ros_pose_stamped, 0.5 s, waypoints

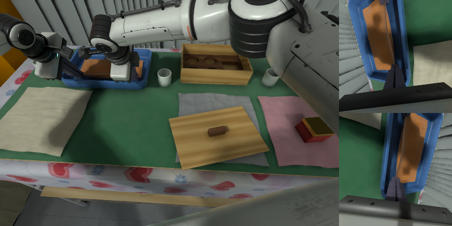R 641 8 41, 46 -13 -88, 84 -23 48, 3. L 696 212 40, 46 -13 -88, -84 24 -48, 3. Base. Head -12 53. Camera 142 -16 457, 58 -13 -80, -22 -98 0
right_pose: {position: {x: 0.6407, y: 0.0082, z: 0.0408}, orientation: {x: 0.771, y: 0.586, z: 0.150, w: 0.198}}
right_gripper: {position: 0.0026}
left_pose: {position: {x: 0.6962, y: 0.2115, z: 0.0404}, orientation: {x: -0.585, y: 0.772, z: -0.198, w: 0.151}}
left_gripper: {position: 0.0026}
base: {forward: 0.0000, left: 0.0000, turn_left: 0.000}
head: {pan: -0.217, tilt: 0.930}

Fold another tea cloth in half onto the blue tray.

right_pose: {position: {x: 0.6387, y: 0.0086, z: 0.0428}, orientation: {x: 0.770, y: 0.586, z: 0.151, w: 0.200}}
right_gripper: {position: 0.0176}
left_pose: {position: {x: 0.6962, y: 0.2115, z: 0.0424}, orientation: {x: -0.585, y: 0.771, z: -0.199, w: 0.152}}
left_gripper: {position: 0.0176}
base: {forward: -0.0004, left: 0.0002, turn_left: -0.001}
head: {pan: -0.214, tilt: 0.928}
